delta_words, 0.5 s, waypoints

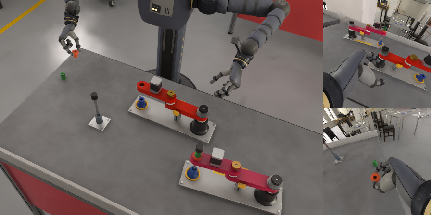R -378 1003 1184, 49 67 -56, -76 0 -66, 14, tips 12 26 124, 21 66 126, 7 44 66, -10 41 57, -21 40 52. L 274 935 905, -75 64 -13, -17 0 98, 56, tips 15 -11 124, 24 -82 126, 6 -82 125, -10 -40 66, -22 -40 59. Base. Camera 1077, 4 77 64, 100 -5 0

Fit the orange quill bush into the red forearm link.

R right 71 up 81 near 58 cw 1 tipleft 1 close 14t508528490i499473489m500501498r500500500l500502498 L near 1 close 1t500500500i500501500m500500500r500500499l500500500 B500500500
